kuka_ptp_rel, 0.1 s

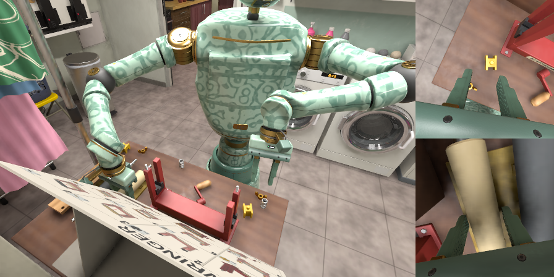R joints 68 61 -75 93 102 -95 -99, 480 -376 29, 2 -1 -100, -34 -94 1, 51. L joints 104 25 -108 119 90 -85 -62, 452 55 135, 38 -8 -92, -12 -99 4, 38. Torso joints 337. Base. Camera 868 -64 619, -77 -8 -64, -11 99 1

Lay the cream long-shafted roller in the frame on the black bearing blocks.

R: PTP_REL {A1 -0.02, A2 -0.13, A3 0.01, A4 -0.31, A5 -0.01, A6 0.00, A7 -0.21}
R: GRIP(1.0)
L: PTP_REL {A1 -0.02, A2 -0.04, A3 0.01, A4 -0.09, A5 0.02, A6 0.01, A7 -0.06}
